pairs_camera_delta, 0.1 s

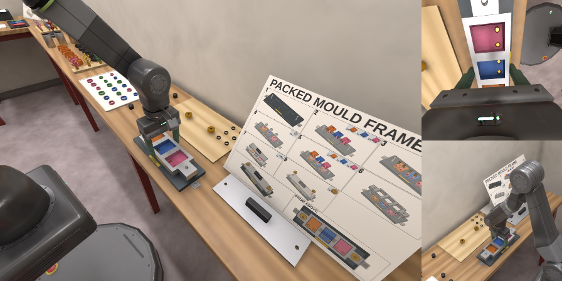R -146 17 600, -2 72 70, -74 46 -50, 78. Camera 482, 2 -72 -69

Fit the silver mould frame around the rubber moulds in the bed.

position x=+0 y=+4 z=+5 grip=-10
